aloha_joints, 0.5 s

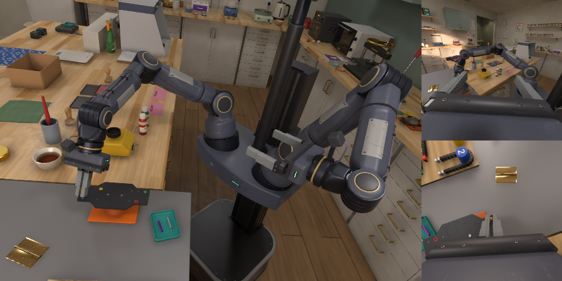R joints 18 57 50 66 -58 55 -1, 685 -122 89, 41 27 -87, 54 -84 -1, 5. L joints 61 4 34 101 58 103 64, 358 215 341, 7 -100 -7, -100 -6 -3, 110. Torso joints 497. Camera 848 453 702, -62 -52 -59, -71 69 14
[1.063, 0.075, 0.589, 1.767, 1.009, 1.806, 1.109, 1.00, 0.310, 0.987, 0.865, 1.155, -1.012, 0.960, -0.023, 0.04, 0.497]

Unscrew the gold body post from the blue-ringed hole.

[1.062, 0.074, 0.590, 1.766, 1.010, 1.807, 1.112, 1.00, 0.231, 1.245, 1.093, 0.572, -0.853, 1.497, -1.186, 0.00, 0.497]
